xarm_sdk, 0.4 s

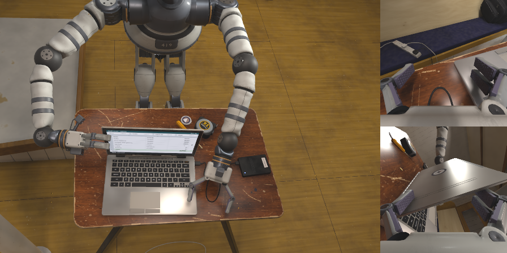R 537 -212 880, 22 97 7, 37 -15 92, 120. L 742 87 790, 81 -34 -49, -39 -92 -1, 120. Camera 1085 -161 1873, -51 18 -84, 12 98 13
right.set_servo_cartesian([537.4, -212.1, 879.9, 85.4, -23.3, 169.2])
right.set_gripper_position(850)
left.set_servo_cartesian([742.1, 86.6, 790.4, -179.3, -60.8, -23.5])
left.set_gripper_position(850)

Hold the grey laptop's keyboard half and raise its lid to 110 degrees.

right.set_servo_cartesian([515.1, -214.8, 879.1, 88.1, -5.0, 169.2])
left.set_servo_cartesian([742.4, 89.3, 774.0, -173.0, -59.6, -29.2])
